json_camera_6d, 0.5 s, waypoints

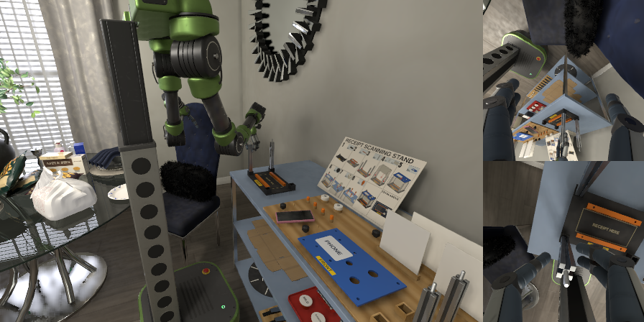R 55 -76 1384, 8 92 39, 66 24 -71, 39, tips 0 -28 145, 12 27 146, -12 28 147. L -346 -216 1565, 29 95 15, 56 -29 78, 126, tips 0 75 145, 12 -74 147, -12 -74 147. Base. Camera 582, -2 -94 -34
{"right": {"position": [0.055, -0.076, 1.384], "rotation": [0.745, -0.317, 0.587, 0.662, 0.240, -0.710], "gripper": 0.039, "thumb": [0.000, -0.028, 0.145], "index": [0.012, 0.027, 0.146], "middle": [-0.012, 0.028, 0.147]}, "left": {"position": [-0.346, -0.216, 1.565], "rotation": [-0.779, 0.145, 0.610, 0.555, -0.293, 0.778], "gripper": 0.126, "thumb": [0.000, 0.075, 0.145], "index": [0.012, -0.074, 0.147], "middle": [-0.012, -0.074, 0.147]}, "base": [0.000, 0.000, 0.000]}

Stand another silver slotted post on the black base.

{"right": {"position": [0.069, -0.153, 1.304], "rotation": [0.809, -0.285, 0.515, 0.583, 0.267, -0.768], "gripper": 0.036, "thumb": [0.000, -0.027, 0.146], "index": [0.012, 0.026, 0.147], "middle": [-0.012, 0.026, 0.147]}, "left": {"position": [-0.346, -0.216, 1.565], "rotation": [-0.779, 0.145, 0.610, 0.555, -0.293, 0.778], "gripper": 0.126, "thumb": [0.000, 0.075, 0.145], "index": [0.012, -0.074, 0.147], "middle": [-0.012, -0.074, 0.147]}, "base": [0.000, 0.000, 0.000]}
